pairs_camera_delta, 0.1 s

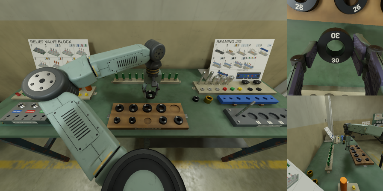R 42 -15 569, -1 69 72, -100 4 -5, 58. Base. Head 0 46. Camera 475, 0 -69 -72

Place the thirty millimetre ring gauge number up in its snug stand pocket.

position x=+46 y=+15 z=-21 rotation rx=+0.0 ry=-1.2 rz=-2.0 grip=-10
